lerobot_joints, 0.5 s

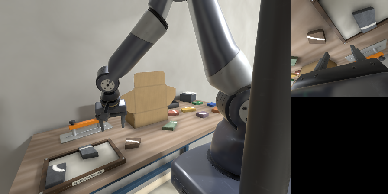R joints -52 31 102 -34 40 -95, 391 294 91, 41 -6 -91, 14 99 0, 72. Torso joints 519. Base. Camera -143 374 322, 89 -40 -21, -41 -91 -5
{"j1.pos": -52.0, "j2.pos": 30.6, "j3.pos": 101.8, "j4.pos": -34.3, "j5.pos": 39.8, "j6.pos": -94.9, "grip.pos": 65, "t1.pos": 519.2, "forward.pos": 0.0, "left.pos": 0.0, "turn_left.pos": 0.0}

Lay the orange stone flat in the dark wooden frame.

{"j1.pos": -39.0, "j2.pos": 25.5, "j3.pos": 105.4, "j4.pos": -22.2, "j5.pos": 44.8, "j6.pos": -97.6, "grip.pos": 65, "t1.pos": 519.2, "forward.pos": 0.0, "left.pos": 0.0, "turn_left.pos": 0.0}
